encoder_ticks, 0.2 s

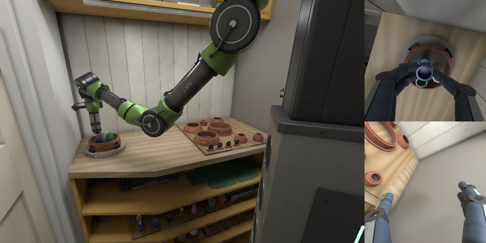R joints -26 4 135 10 -108 18, 532 12 1048, 86 38 -35, 42 -12 90, 126, tips 0 -75 146, 12 74 147, -12 74 147. L joints 90 36 82 26 -86 144, 133 846 942, 0 0 -100, 67 74 0, 26, tips 0 22 145, 12 -21 146, -12 -21 147. Torso joints 585. Base. Camera -436 171 1239, 88 35 -32, 37 -93 0
1758,2099,3579,2163,822,2247,126,0,-75,146,12,74,147,-12,74,147,3067,2454,2976,2338,1072,3681,26,0,22,145,12,-21,146,-12,-21,147,585,0,0,2048

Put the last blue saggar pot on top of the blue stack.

1758,2099,3579,2163,822,2247,126,0,-75,146,12,74,147,-12,74,147,3068,2444,2972,2342,1088,3673,11,0,17,144,12,-17,145,-12,-15,145,585,0,0,2048
